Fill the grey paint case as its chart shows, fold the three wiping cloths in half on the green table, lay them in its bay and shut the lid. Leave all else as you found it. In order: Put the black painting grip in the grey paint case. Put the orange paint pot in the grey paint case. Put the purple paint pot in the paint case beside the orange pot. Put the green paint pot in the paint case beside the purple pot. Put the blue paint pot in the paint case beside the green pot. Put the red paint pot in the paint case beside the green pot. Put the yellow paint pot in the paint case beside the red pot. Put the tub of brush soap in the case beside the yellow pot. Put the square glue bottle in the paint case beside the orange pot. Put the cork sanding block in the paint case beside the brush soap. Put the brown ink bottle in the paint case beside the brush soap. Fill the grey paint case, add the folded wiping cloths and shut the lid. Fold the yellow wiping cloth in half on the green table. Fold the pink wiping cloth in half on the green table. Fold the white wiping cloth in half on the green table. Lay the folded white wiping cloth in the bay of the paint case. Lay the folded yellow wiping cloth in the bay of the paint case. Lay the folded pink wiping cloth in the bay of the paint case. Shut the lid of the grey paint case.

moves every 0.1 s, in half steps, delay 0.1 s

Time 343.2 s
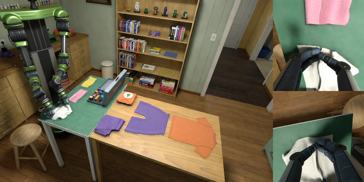C536 R324776511499600500409499541000t500495646i512505647m488504647e259721589 L341777551499600501591501458000t500506641i512496644m488496644e318708644

Rt500513493i500490495m500489494
Rt500522487i500483491m500482490
Rt500525484i500480489m500479488
R500500504 L501496503
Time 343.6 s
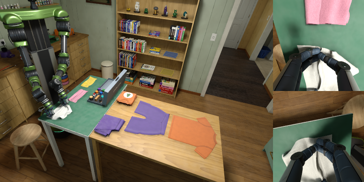C536 R324777511499600500409499541000t500498644i512503646m488502646e259721589 L341777551499600501591501458000t500506641i512496644m488496644e318708644

R500494504 L501492503
R501488503 L501486503
R499480502 L499480502
R499476502 L498476504
